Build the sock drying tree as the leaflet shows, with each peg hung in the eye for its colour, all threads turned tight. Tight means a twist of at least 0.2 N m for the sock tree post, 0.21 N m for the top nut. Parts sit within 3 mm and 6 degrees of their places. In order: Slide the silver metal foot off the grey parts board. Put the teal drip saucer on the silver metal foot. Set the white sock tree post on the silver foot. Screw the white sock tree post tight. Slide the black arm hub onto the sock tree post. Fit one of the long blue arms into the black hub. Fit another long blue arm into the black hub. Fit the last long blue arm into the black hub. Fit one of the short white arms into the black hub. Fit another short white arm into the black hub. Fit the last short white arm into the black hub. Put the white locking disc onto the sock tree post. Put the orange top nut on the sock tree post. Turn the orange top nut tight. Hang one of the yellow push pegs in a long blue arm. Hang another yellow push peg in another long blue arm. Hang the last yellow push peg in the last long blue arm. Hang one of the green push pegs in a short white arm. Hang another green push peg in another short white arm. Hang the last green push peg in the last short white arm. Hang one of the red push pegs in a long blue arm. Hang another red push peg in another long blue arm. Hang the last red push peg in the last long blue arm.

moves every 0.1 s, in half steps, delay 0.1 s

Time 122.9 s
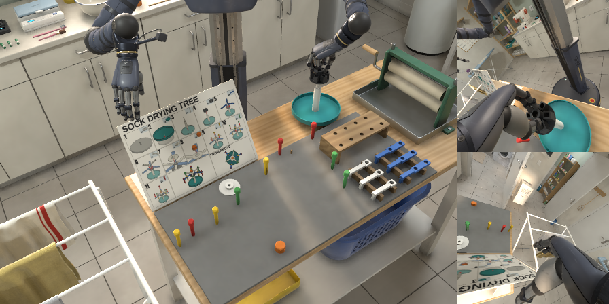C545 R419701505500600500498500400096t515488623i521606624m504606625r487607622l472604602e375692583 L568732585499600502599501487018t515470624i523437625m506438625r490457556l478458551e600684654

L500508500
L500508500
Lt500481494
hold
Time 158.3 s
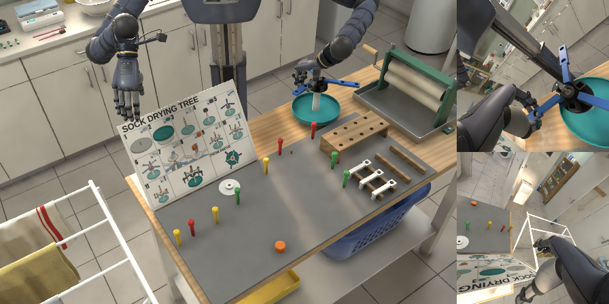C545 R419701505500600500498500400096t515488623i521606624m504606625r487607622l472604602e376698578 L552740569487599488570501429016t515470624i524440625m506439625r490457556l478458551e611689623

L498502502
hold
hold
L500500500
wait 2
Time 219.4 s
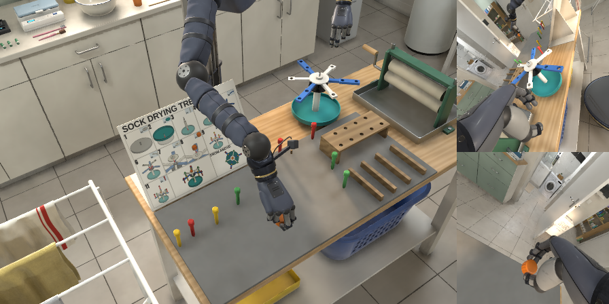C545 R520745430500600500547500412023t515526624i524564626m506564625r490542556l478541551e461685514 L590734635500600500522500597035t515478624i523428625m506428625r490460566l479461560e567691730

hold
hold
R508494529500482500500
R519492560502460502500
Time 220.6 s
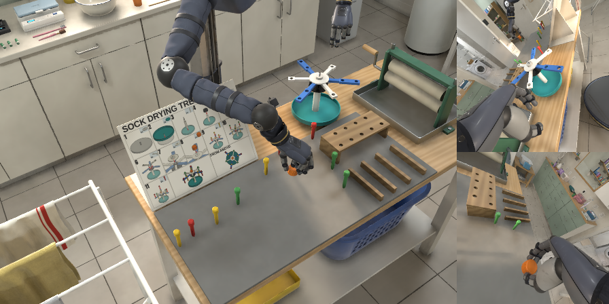C545 R534739477490600499600510501023t515526624i524564626m506564625r490542556l478541551e448681515 L590734635500600500522500597035t515478624i523428625m506428625r490460566l479461560e567691730

R534486617499424506500
R534486617499424506500
R534486619499424506500
R536486620499424506500
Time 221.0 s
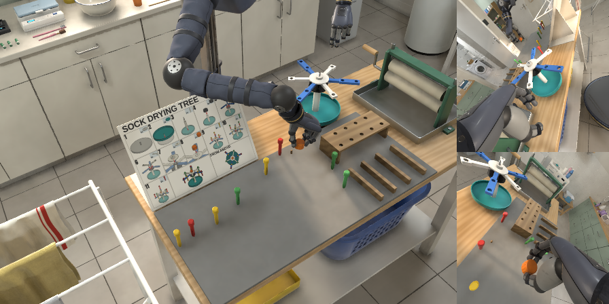C545 R541736502488599491583515553023t515526624i524564626m506564625r490542556l478541551e454682514 L590734635500600500522500597035t515478624i523428625m506428625r490460566l479461560e567691730

R536486620497424506500
R534486617496424504500
R532486617496424504500
R532486617496424504500
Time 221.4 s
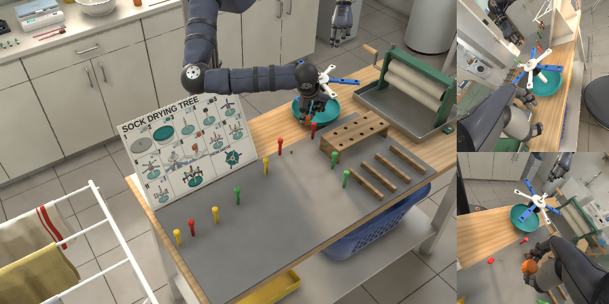C545 R549734527492598482541520589023t515526624i524564626m506564625r490542556l478541551e468687514 L590734635500600500522500597035t515478624i523428625m506428625r490460566l479461560e567691730

R532486617494426501500
R532486615494426499500
R532486615494426499500
R532486615494426499500e604504527
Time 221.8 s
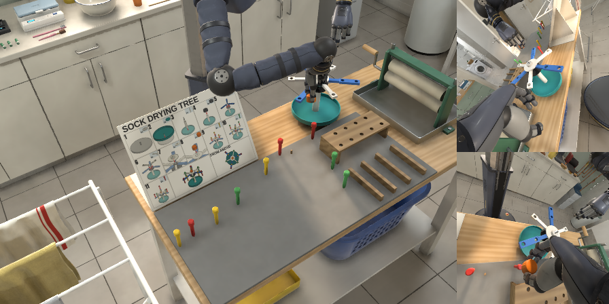C545 R556731551504597476488525596023t515526624i524564626m506564625r490542556l478541551e488693519 L590734635500600500522500597035t515478624i523428625m506428625r490460566l479461560e567691730

R532484617494426499500e609480519
R530486613496426500500e613464518
R527488607496430498500e608460525
R524490594496438498500e593468536
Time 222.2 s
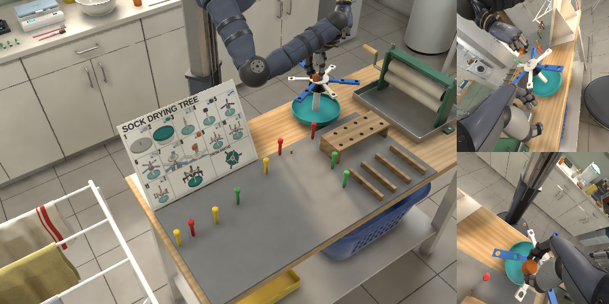C545 R564728576518596477440529574023t515526624i524564626m506564625r490542556l478541551e512687524 L590734635500600500522500597035t515478624i523428625m506428625r490460566l479461560e567691730

R516500566498456498500e561484533
R509512537500476498500
R503512514
R500504502502498500500
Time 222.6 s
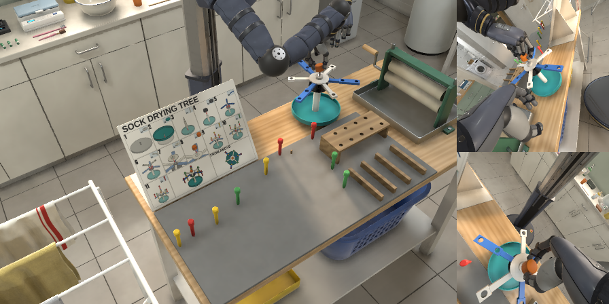C545 R567729586524595481425531559023t515526624i524564626m506564625r490542556l478541551e521685530 L590734635500600500522500597035t515478624i523428625m506428625r490460566l479461560e567691730

hold
hold
R500504502
R500510504
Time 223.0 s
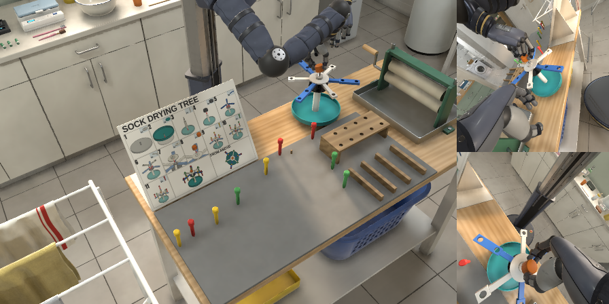C545 R567729586524595481425530559023t515526624i524564626m506564625r490542556l478541551e520685530 L590734635500600500522500597035t515478624i523428625m506428625r490460566l479461560e567691730

R498510502
R498506500
R500504498
R500504498
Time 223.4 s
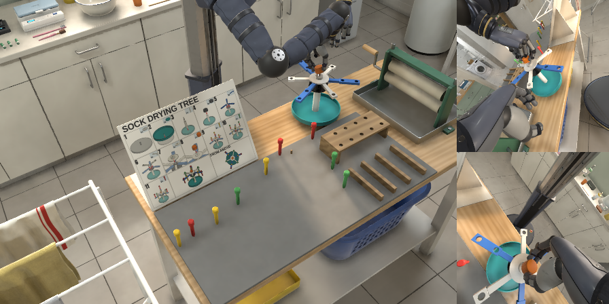C545 R566731586524595481425530559023t515526624i524564626m506564625r490542556l478541551e520686530 L590734635500600500522500597035t515478624i523428625m506428625r490460566l479461560e567691730

R502504500
R502502498i498488496r500501500
R504502496
R504504496502500502500
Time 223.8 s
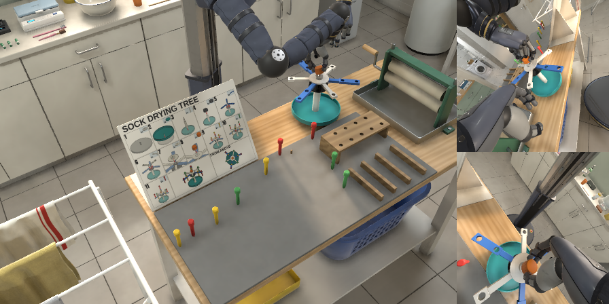C545 R567731586523595481425530559023t515526624i524564625m506564625r490543556l478541551e520686530 L590734635500600500522500597035t515478624i523428625m506428625r490460566l479461560e567691730

R506504495509500511500
R508504495514500519500
R508504495518500522500e510492503
R508504495518500522500e514484499
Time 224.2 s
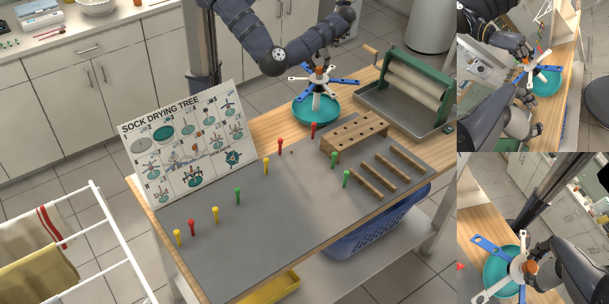C545 R567732585512599491422515561023t515526624i524564625m506564625r490543556l478541551e521685531 L590734635500600500522500597035t515478624i523428625m506428625r490460566l479461560e567691730

R506504495516500519500e512488501
R504504496513500515500
R502502498507500509500
hold
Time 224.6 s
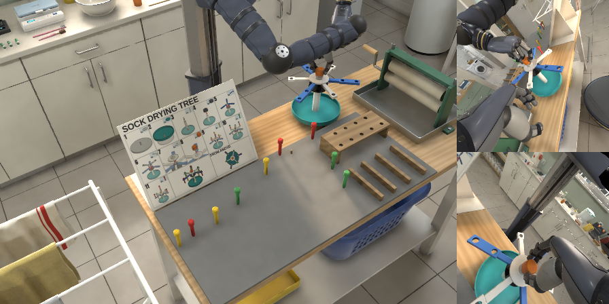C545 R568733585501600500421501562023t515526624i524564625m506564625r490543556l478541551e523684532 L590734635500600500522500597035t515478624i523428625m506428625r490460566l479461560e567691730

hold
hold
hold
R498500500
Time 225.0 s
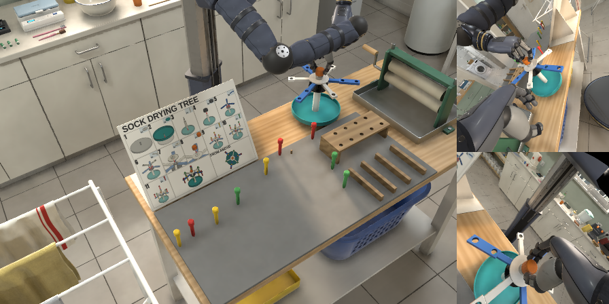C545 R568733585501600500421501562023t515526624i524564625m506564625r490543556l478541551e523684532 L590734635500600500522500597035t515478624i523428625m506428625r490460566l479461560e567691730

hold
hold
hold
hold
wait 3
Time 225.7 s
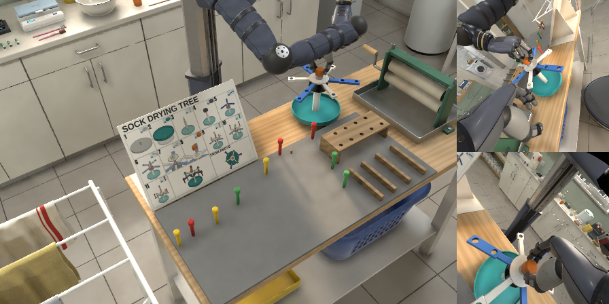C545 R567733585501600500421501562023t515526624i524564625m506564625r490543556l478541551e523684532 L590734635500600500522500597035t515478624i523428625m506428625r490460566l479461560e567691730

hold
Re507480491
Re513462483
Re516456481
Re515458483
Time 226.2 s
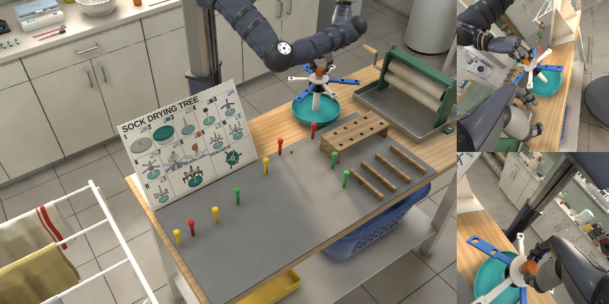C545 R567733585501600500421501562023t515526624i524564625m506564625r490543556l478541551e525678529 L590734635500600500522500597035t515478624i523428625m506428625r490460566l479461560e567691730

hold
hold
hold
hold
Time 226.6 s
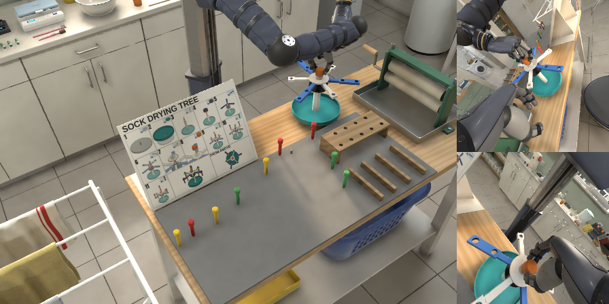C545 R567733585501600500421501562023t515526624i524564625m506564625r490543556l478541551e527675528 L590734635500600500522500597035t515478624i523428625m506428625r490460566l479461560e567691730

hold
R500504498500502502500
R500506498
R500506500e504494500
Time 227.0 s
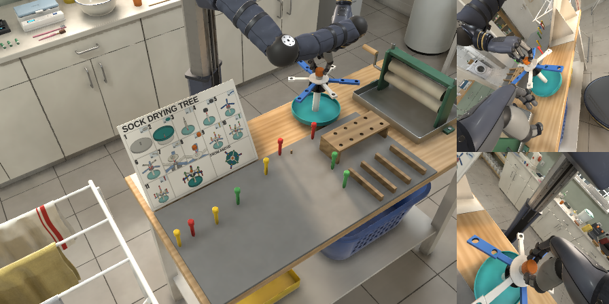C545 R567733585500600500422500563023t515526624i524564625m506564625r490543556l478541551e527675528 L590734635500600500522500597035t515478624i523428625m506428625r490460566l479461560e567691730

R500504498498504500500e500494498
R500502498498534500500e479502482
R500502498500566500500
R500502498500586500500
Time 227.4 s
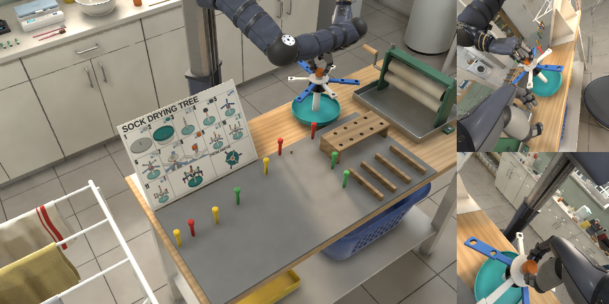C545 R568734585500600499434500575023t514526624i524564625m506564625r490543556l478541551e522675524 L590734635500600500522500597035t515478624i523428625m506428625r490460566l479461560e567691730

R500502498500596500500
R500502498500598500500
R498502498498598498500e425498457
R498502498498598498500
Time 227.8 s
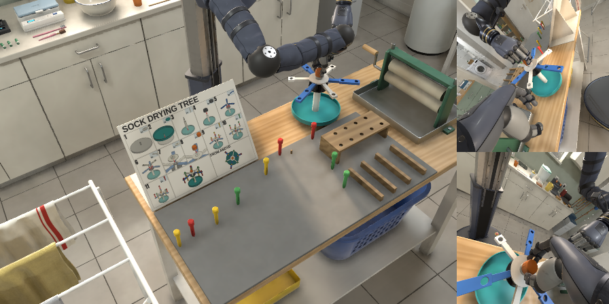C545 R568734585499600499496501600023t514526624i524564625m506564625r490543556l478541551e507677515 L590734635500600500522500597035t515478624i523428625m506428625r490460566l479461560e567691730

R498502498500596500500
R498502500502594500500e432542500
R498502500500596500500e432568520
R498502498498600500500t505519495
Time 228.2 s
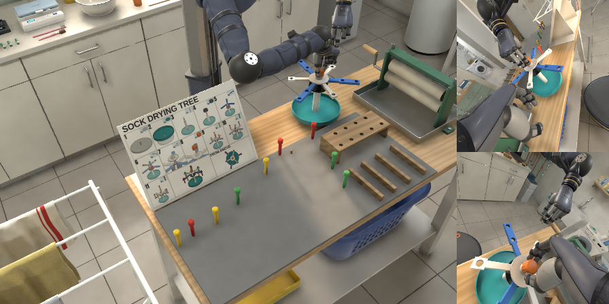C545 R568734585499600500562501579023t513526624i524564625m506564625r490543556l478541551e493684514 L590734635500600500522500597035t515478624i523428625m506428625r490460566l479461560e567691730

R498502500498600500500
R498502500498600500500
R498504500498600500500
R498502500498600500500
